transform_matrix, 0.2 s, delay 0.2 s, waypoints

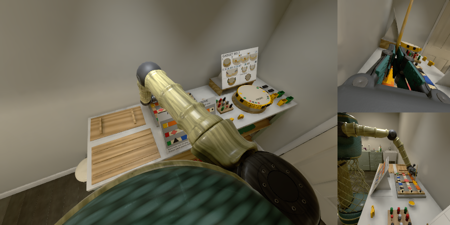R 836 -422 127, -10 -99 8, -100 10 1, 7. Base. Head -27 50. Camera 119 -35 819, 58 -29 -76, -45 -89 0
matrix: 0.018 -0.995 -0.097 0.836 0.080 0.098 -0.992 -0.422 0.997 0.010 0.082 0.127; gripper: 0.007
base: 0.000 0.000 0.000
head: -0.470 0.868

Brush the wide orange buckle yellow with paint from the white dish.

matrix: 0.014 -0.996 -0.085 0.813 0.073 0.086 -0.994 -0.420 0.997 0.008 0.074 0.127; gripper: 0.000
